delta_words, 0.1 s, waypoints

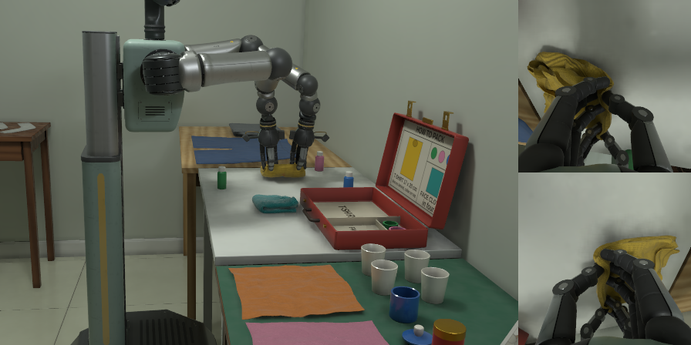R 56 476 2076, 9 99 14, -12 -12 98, 4, tips 0 -9 144, 23 3 145, 0 12 147, -23 3 146. L 162 475 2087, -12 99 10, 12 12 -99, 2, tips 0 4 143, 23 -2 144, 0 -16 146, -23 -2 146. Base. Camera 1312, 1 24 97, 100 -3 0

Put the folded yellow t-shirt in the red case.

R up 20 away 5 tipleft 1 close 4t500514493i500497499m500491497r500494497 L up 20 away 5 tipnear 1 close 2t500488494i500502499m500508498r500506497 B500500500
